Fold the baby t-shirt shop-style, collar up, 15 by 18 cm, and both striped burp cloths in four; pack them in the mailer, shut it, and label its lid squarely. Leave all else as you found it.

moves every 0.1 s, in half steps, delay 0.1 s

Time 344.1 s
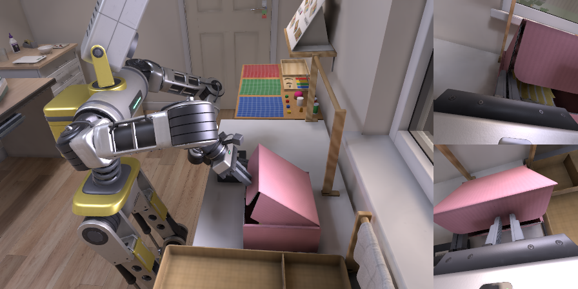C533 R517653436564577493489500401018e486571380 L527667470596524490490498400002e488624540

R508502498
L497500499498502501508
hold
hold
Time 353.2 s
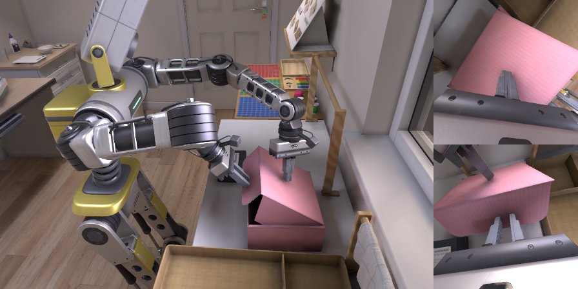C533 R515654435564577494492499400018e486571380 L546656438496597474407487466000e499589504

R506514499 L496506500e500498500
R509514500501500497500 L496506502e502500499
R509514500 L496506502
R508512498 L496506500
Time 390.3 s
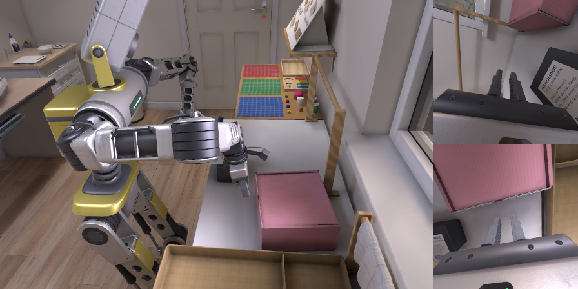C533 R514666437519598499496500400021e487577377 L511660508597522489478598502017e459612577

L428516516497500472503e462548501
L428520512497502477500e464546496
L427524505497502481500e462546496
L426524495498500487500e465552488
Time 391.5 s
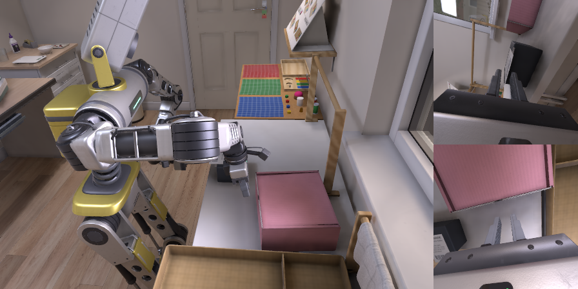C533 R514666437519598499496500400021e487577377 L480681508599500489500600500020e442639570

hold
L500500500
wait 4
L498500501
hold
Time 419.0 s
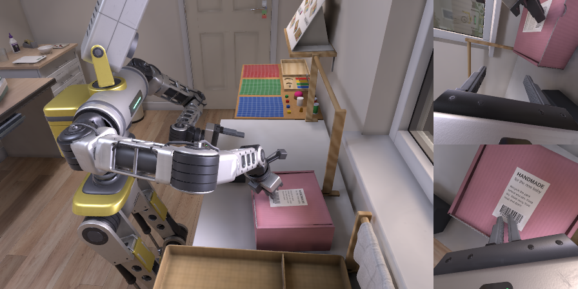C533 R535671440532591527563501423002e486587370 L513649477597524493476597502081e469640552

R537484497497532504525
R549490495497536504500e514490538
R555494495497536504507e517498543
R551496495498536505500
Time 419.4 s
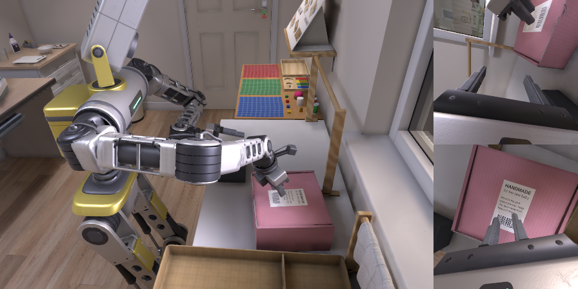C533 R542668440534592518547501412027e488586375 L513649477597524493476597503081e469640552

R547500495498536505506 L500502500
R545504495498534505500
R543504496498534505504
R537506497498532505500
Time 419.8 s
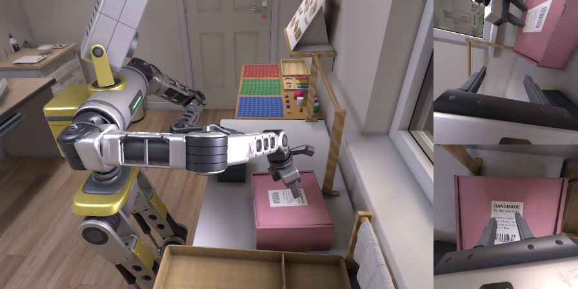C533 R553668439533594508521501402040e491588384 L513649477597524493476597502081e468640552

R532506497498528505500
R524506499499520503500
R515504499500514500500
R508502498
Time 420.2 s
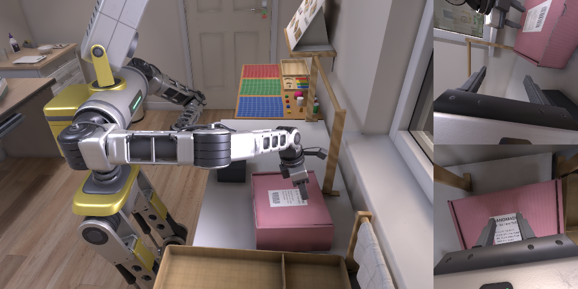C533 R560669438530595500499500400044e493592393 L513649477597524493476597502081e468640552

R503500501500502500503
R500500500
hold
hold
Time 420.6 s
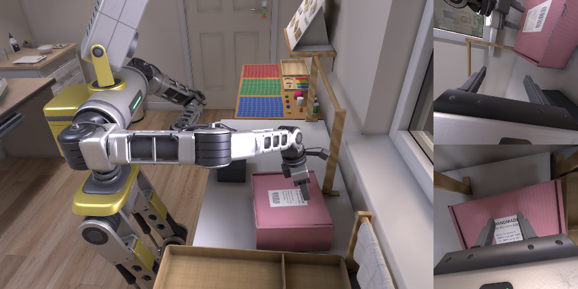C533 R561669438530595499497500400047e493593394 L513649477597524493476597502081e468640552

hold
hold
R503502501
R504506500
R504508500
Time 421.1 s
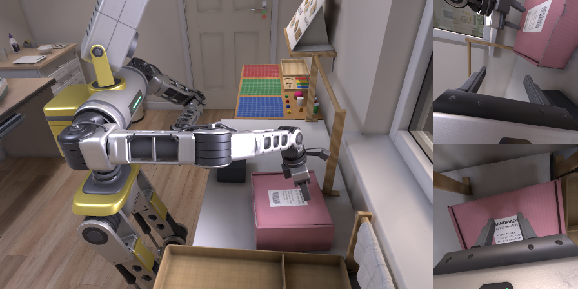C533 R561670438530595499497500400047e493593394 L513649477597524493476597502081e468640552

R503508501500498500500
R503510501
R502510499
R500510500499500498500
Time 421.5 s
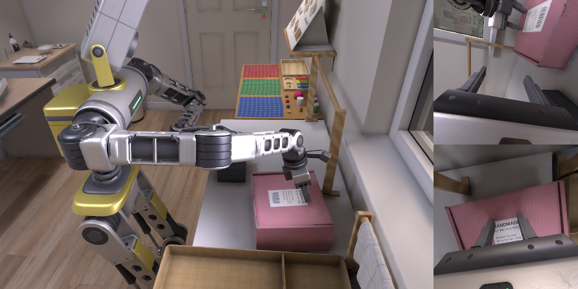C533 R562672438530595500498500400047e493594395 L513649477597524493476597502081e468640552

R500510500
hold
R500504500
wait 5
R498506501
R494506501
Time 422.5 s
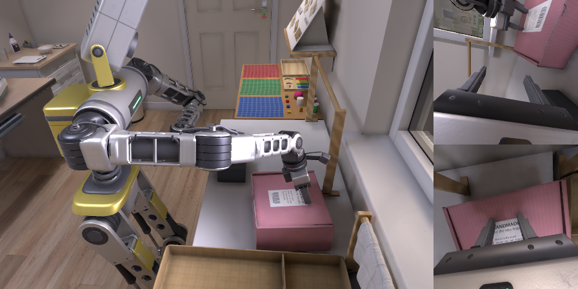C533 R562673438531595499498500400047e493595395 L513649477597524493476597502081e468640552

R489506501
R485508501
R481508498
R479510499499500503500
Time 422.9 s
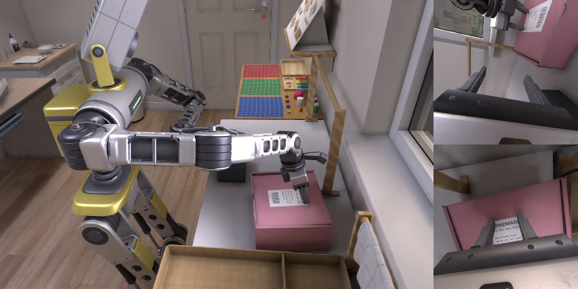C533 R560673438532595499498500400047e493594393 L513649477597524493476597502081e468640552

R478510500
R476510501
R477510498
R479512497
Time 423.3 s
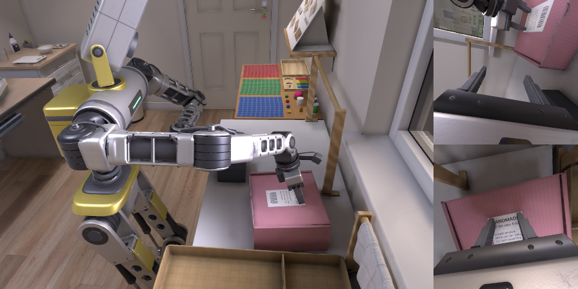C533 R556673439532595499498500400047e493593392 L513649477597524493476597502081e468640552

R478512500
R476512501
R475512499
R477512498
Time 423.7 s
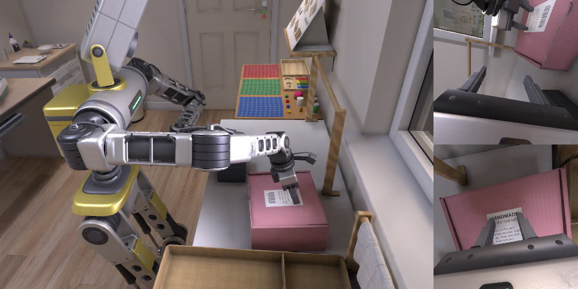C533 R553673439532595499498500400047e492591390 L513649477597524493476597502081e468640552

R477514498
R475514499
R473514500
R475514499e500494500
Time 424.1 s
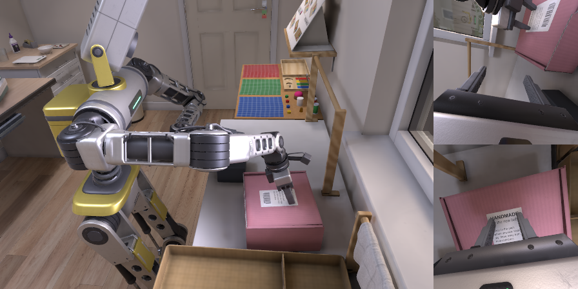C533 R549673439532595499498500400047e492590387 L513649477597524493476597502081e468640552

R475514499
R473514500
R472514498
R474516497
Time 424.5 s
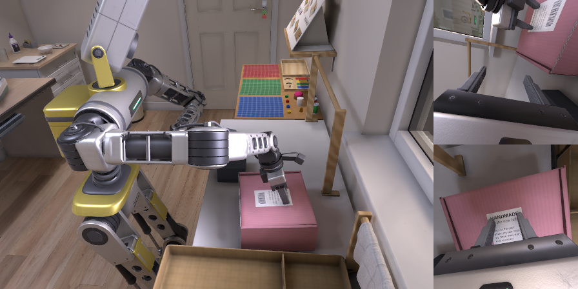C533 R545673439532595499498500400047e491588386 L513649477597524493476597503081e469640552

R475516499
R472516498
R472516498
R474516497
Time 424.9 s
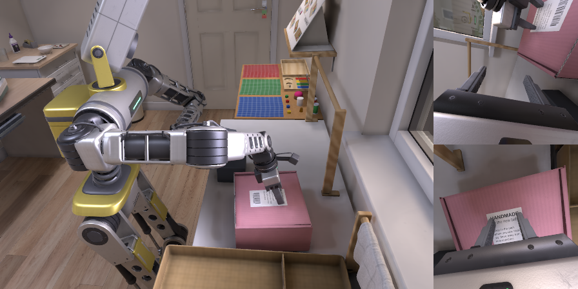C533 R540673439532595499498500400047e491586385 L513649477597524493476597502081e469640552

R472516498
R472516498
R474516497
R477516498
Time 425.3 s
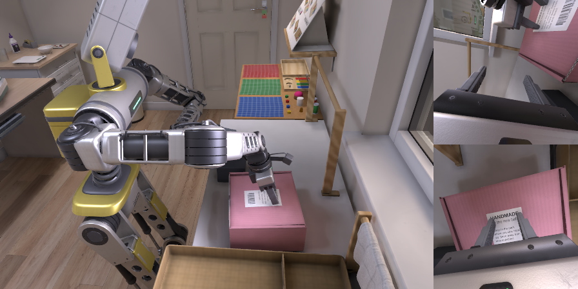C533 R536673439532595499498500400047e491585384 L513649477597524493476597502081e469640552

R481516498
R483516497
hold
hold
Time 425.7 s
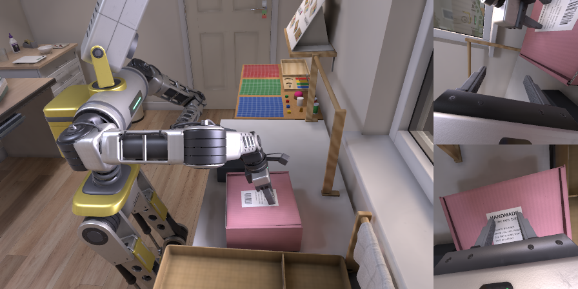C533 R534673439532595499498500400047e490585383 L513649477597524493476597502081e469640552

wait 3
R495516498
R499516498
R505516497
R513516496
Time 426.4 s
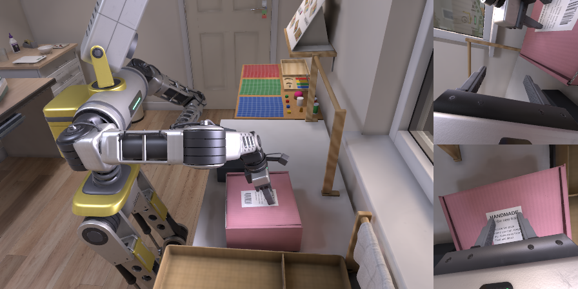C533 R534673439531595499498500400047e490585383 L513649477597524493476597502081e469640552

R521516494
R524516495
R526516494
R526516494
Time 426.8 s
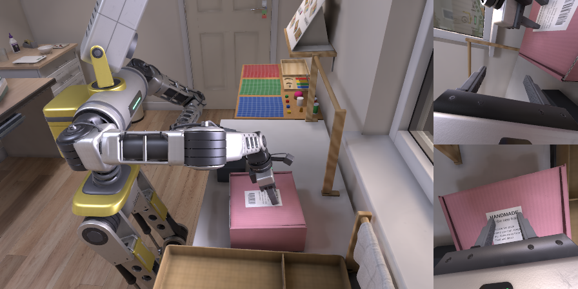C533 R538673439531595499498500400047e491586384 L513649477597524493476597502081e469640552

R526516494
R526516494
R526516494
R526516494
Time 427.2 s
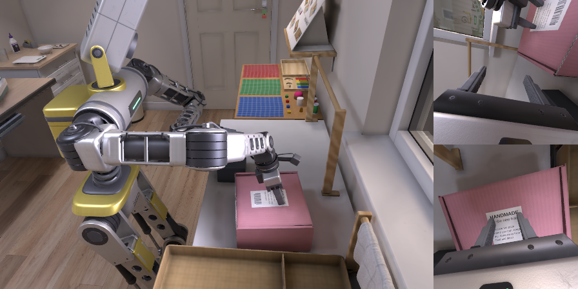C533 R543673438530595499498500400047e491588385 L513649477597524493476597502081e469640552

R528516493
R526516494
R525516492
R525516492
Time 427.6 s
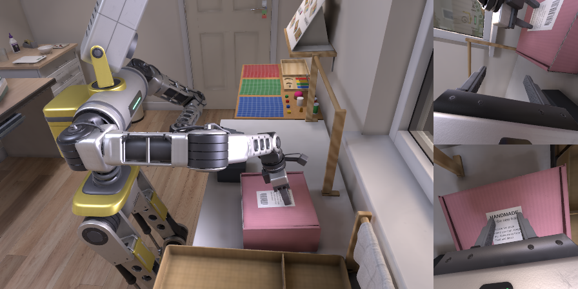C533 R547673438530595499498500400047e491589386 L513649477597524493476597502081e469640552

R523516493
R520516495
R518516496
R513516496
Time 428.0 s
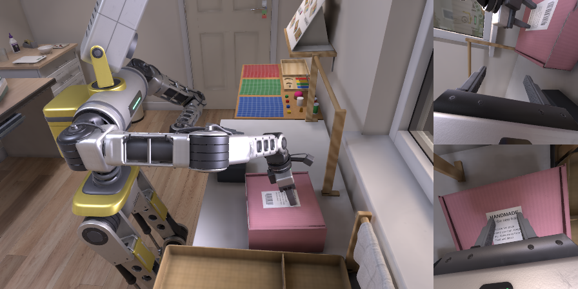C533 R551673437530595499498500400047e492591388 L513649477597524493476597502081e469640552

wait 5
R504512496
R504508496
R503500496
R498494496
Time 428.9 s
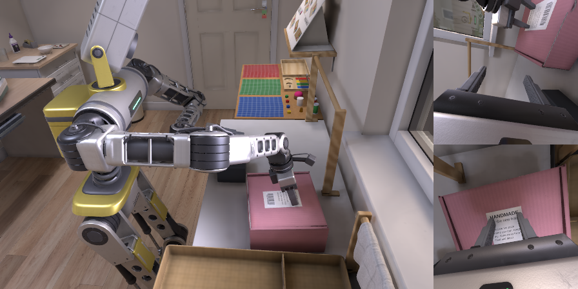C533 R552673437530595499498500400047e492591388 L513649477597524493476597502081e469640552

R493492499e498486496
R489492501e499484498
R486496503
R480498501
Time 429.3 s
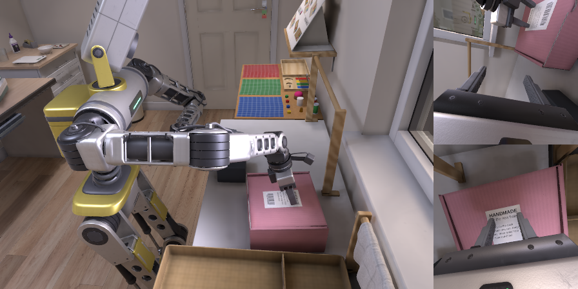C533 R550672437531595499498500400047e492589387 L513649477597524492476597502081e469640552

R480500501499502498500
R482500500
R485500501
R489498501
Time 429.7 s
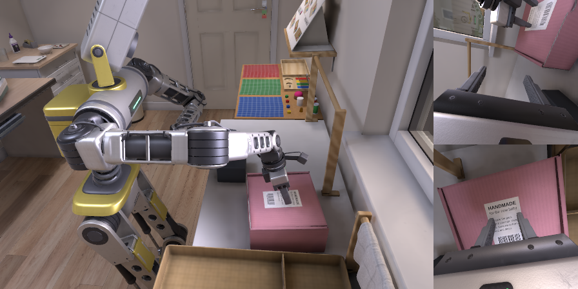C533 R546672437531595498497499400047e491587386 L513649477597524493476597502081e468640552

R494500501
hold
hold
R500504500
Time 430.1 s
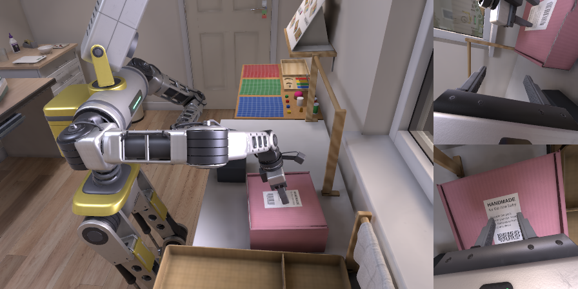C533 R545672437531595498497499400047e491586385 L513649477597524493476597502081e468640552

R501506502
R501508502
R500508500503500501500
R500508500
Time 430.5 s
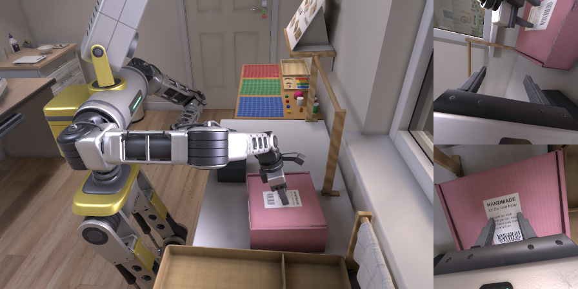C533 R545673437531595499497500400047e491587385 L513649477597524493476597502081e468640552

R503506501
R501506502
R501510502
hold
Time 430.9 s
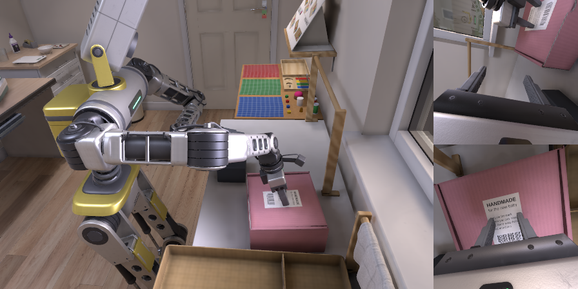C533 R545674438531595499497500400047e491588386 L513649477597524493476597502081e468640552

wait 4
R500506500
R500502500
R498496501
R498490501
R494490501500500500500
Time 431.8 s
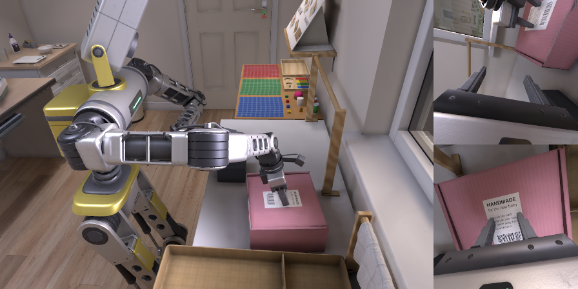C533 R545673438531595499497500400047e491587385 L513649477597524493476597502081e468640552

R487496500
R481500498
R478500500
R480502501
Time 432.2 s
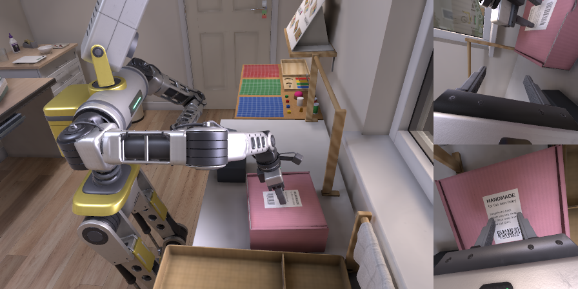C533 R542672438531595499497500400047e491586384 L513649477597524493476597502081e469640552

R485504501
R489508501
R496512500
R497514499
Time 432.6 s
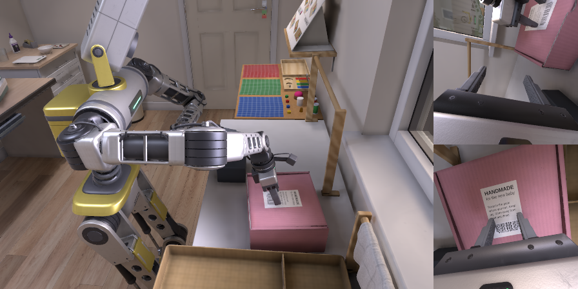C533 R538673438531595499497500400047e490586383 L513649477597524493476597502081e468640552

R498510501
R498510501
hold
hold
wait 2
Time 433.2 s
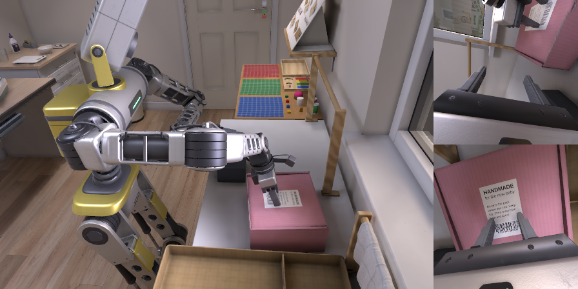C533 R538674438531595499497500400047e491586383 L513649477597524493476597502081e468640552

R498506501
R498502501
R497496499
R496490500501500502500
R491492500
R487496500
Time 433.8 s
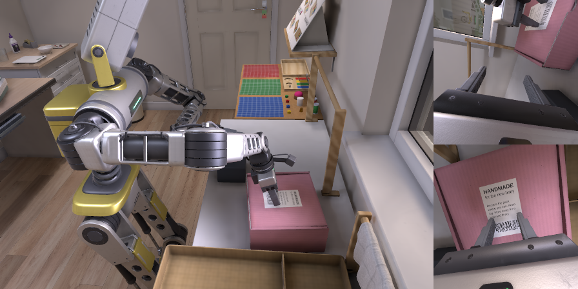C533 R538673438530595499497500400047e490586383 L513649477597524493476597502081e468640552

R484500499e498486501
R480500501e498486501
R480502501e498496496
R484504499
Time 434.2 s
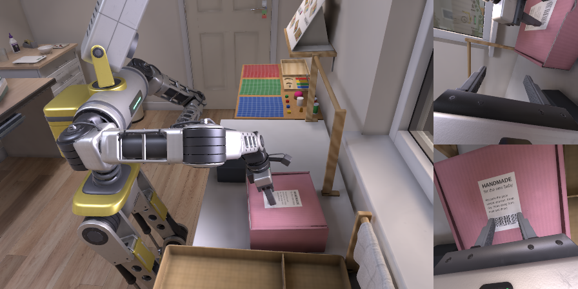C533 R534673438530595500497501400047e490583382 L513649477597524493476597503081e469640552

R491508500
R496512502
R498512501
R498510501
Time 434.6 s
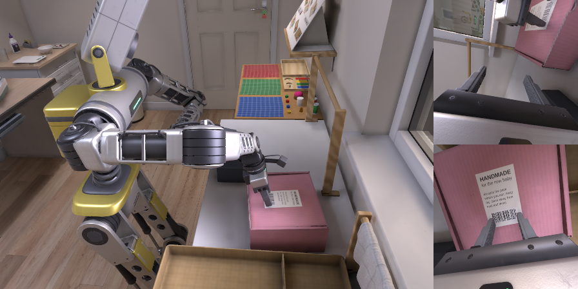C533 R532674438530595500497501400047e490584382 L513649477597524493476597502081e469640552

hold
hold
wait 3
R497498499
R497484499501500502508
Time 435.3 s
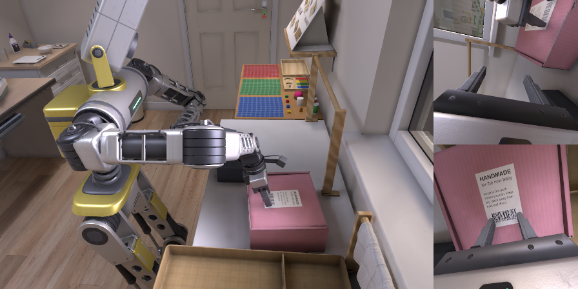C533 R532674438531595499497500400047e490584382 L513649477597524493476597502081e469640552

R502466499500500500500
R500454500500500500513
R494452492501500497500
R489456479499500494518
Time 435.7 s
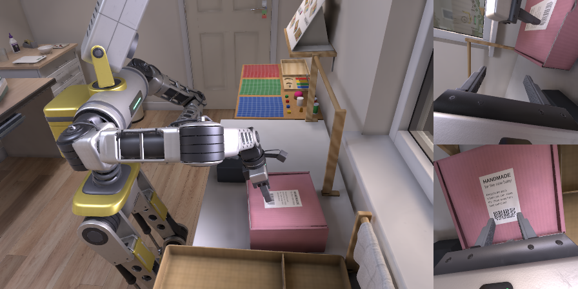C533 R531668438530595499497500400047e489581381 L513649477597524493476597502081e469640552

R479460463498500492500
R470464450500502491505
R462468438500502491500e461468439
R460472433499500494505e454470436
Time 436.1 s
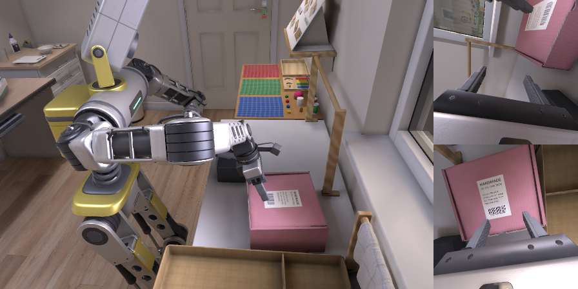C533 R527659430536593499496500400070e484574371 L513649477597524492476597502081e469640552

R461474435499500494500e450486431
R463478436499502494504e446510424
R464480437498502492500e444514428
R468480440498502492504e443516435
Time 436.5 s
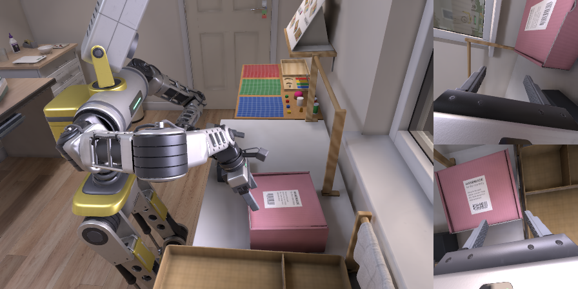C533 R518653416541591498496500400079e473571356 L513649477597524492476597503081e469640552

R470480444499502494500e437520437
R469482442499502494503e430534437
R470484439498502492500
R470486439499502494503
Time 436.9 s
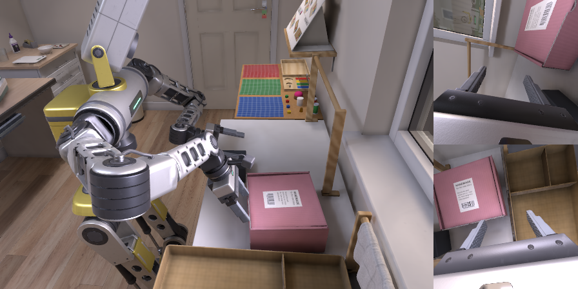C533 R511648403547588497495500400086e458577341 L513649477597524492476597502081e469640552

R473488446499502494500
R477492454499502494500e427540465
R481496462500502496500
R487498473
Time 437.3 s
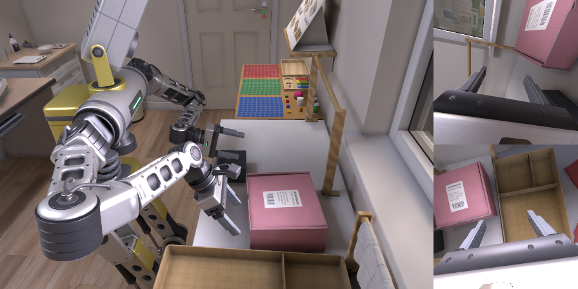C533 R504645390552586496493500400089e437586331 L513649477597524492476597502081e468640552

R495498489
hold
R500500500
hold
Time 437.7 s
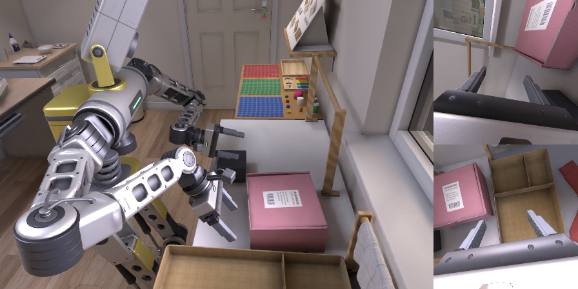C533 R503645387552585496493500400089e435587330 L513649477597524493476597502081e469640552

hold
hold
hold
hold
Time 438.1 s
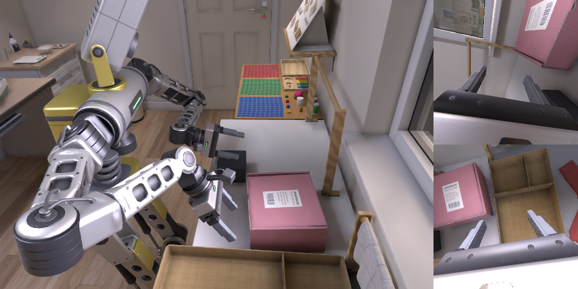C533 R503645387552585496493500400089e435587330 L513649477597524493476597502081e469640552

hold
hold
hold
hold
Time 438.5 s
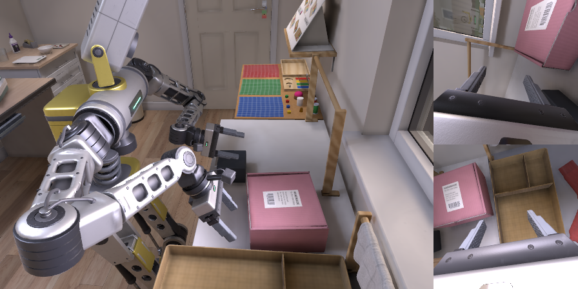C533 R503645387552585496493500400089e435587330 L513649477597524493476597502081e469640552

done
